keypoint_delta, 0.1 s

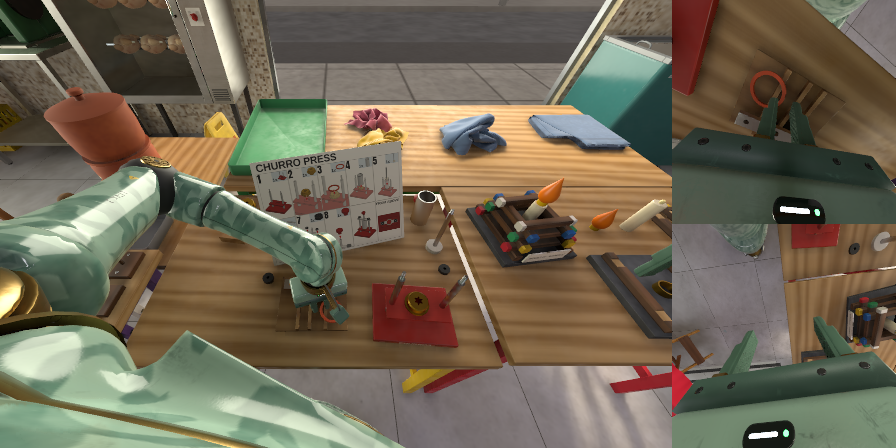R 407 275 116, 0 100 0, -11 0 99, 79. L -37 570 233, -1 100 -1, -96 -1 -30, 18. Base. Head 24 49. Camera 628, 0 76 65, 100 0 0

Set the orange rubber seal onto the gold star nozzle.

R500500500 L499515500500501501500501500 B500500500
